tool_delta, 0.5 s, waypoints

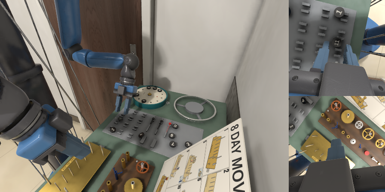R -147 288 204, 41 89 19, 43 0 -90, 0. L -110 428 519, -21 88 -44, -92 -2 40, 34. Base. Camera 477, -1 56 83, 100 2 0

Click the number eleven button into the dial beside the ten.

R500500500 L499500530500500503500 B500500500
